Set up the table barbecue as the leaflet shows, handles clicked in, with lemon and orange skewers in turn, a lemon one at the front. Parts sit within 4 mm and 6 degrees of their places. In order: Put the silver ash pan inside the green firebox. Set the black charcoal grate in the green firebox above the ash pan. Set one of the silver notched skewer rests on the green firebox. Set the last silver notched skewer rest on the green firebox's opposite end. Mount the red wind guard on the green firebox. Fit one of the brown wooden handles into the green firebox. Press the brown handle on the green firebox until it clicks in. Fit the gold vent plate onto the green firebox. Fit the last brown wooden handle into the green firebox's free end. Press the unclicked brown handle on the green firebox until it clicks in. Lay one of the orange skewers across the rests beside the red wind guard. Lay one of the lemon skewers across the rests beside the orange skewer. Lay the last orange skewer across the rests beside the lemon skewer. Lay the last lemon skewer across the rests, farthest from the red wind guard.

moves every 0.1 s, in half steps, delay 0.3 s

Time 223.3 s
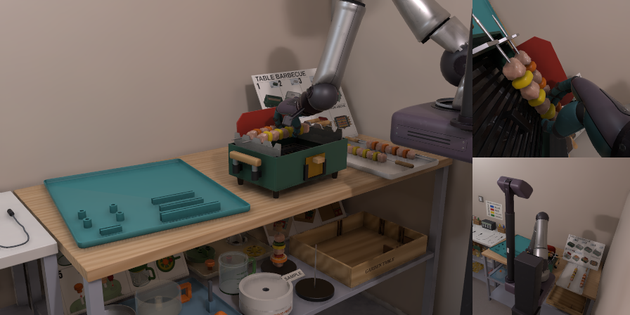C516 R536589627508582556435462566035t513522624i524572626m507573625r490543556l478541551e579472588

hold
R504498498
hold
hold
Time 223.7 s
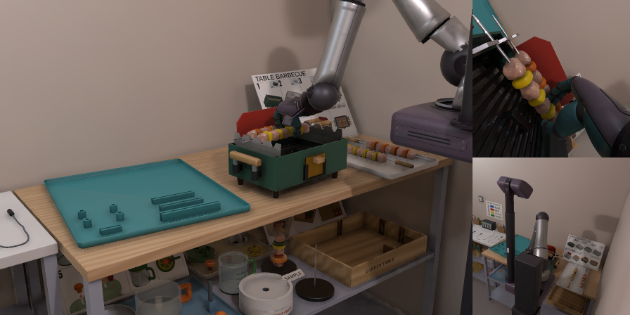C516 R536589627508582556435462566036t513522624i524572625m507572625r490543557l478541552e579472588

hold
R503484499
R504466500
R510436503m500501500
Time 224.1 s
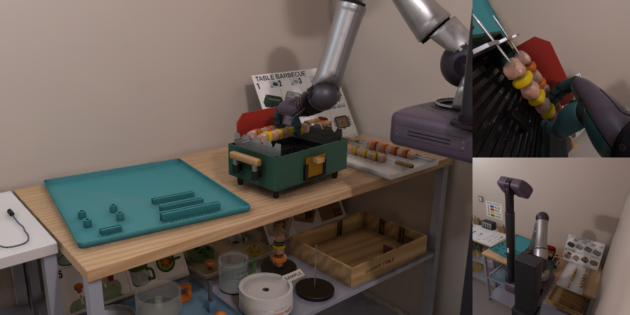C516 R536589627508582556435462566036t513522624i524573626m507572625r490543557l478541552e579472588

R519418511501494498500t501499500r500499502l500500501
R545428530503482495500i500499500r500500503l501497503
R575456550505470491500r500498505l501498504
R599486564507462488500t501500500r500500504l500499502
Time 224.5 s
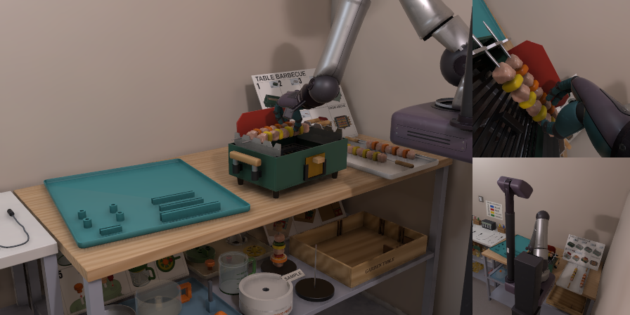C516 R537580627508582556434462565037t513521624i524574626m507572625r490543557l478541552e586465585

R606502568507460488500i499500500r500500502l500500502
R608512565506458487500r500500502
R606516564506458487500r500500502l501500502e572498562
R606520564504456486500e575504569
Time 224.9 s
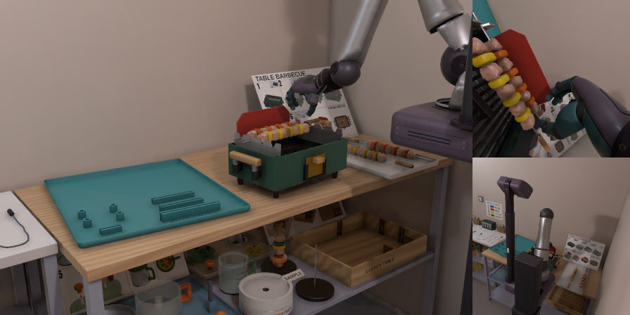C516 R551575637501580560420464549037t515521624i524573626m507573625r490542562l478539556e600458588

R605520566503456488500r500500502l500500502
R604522565503456488500r500499501l500500502
R604524565503456488500
R604526565501456487500r500499501
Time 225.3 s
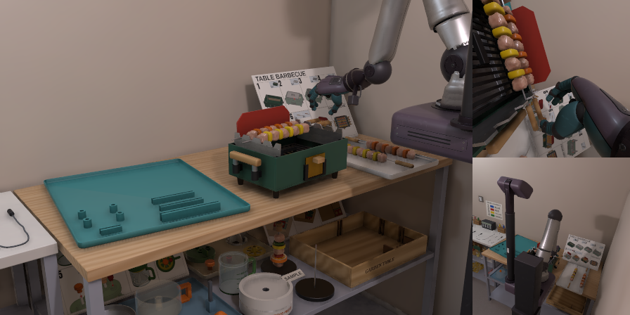C516 R567577648494578562409470529037t515521624i523573626m507573625r490542564l479539558e609458596

R604528565500456488500
R604530565498456487500
R602532564499456486500
R602534564500456484500
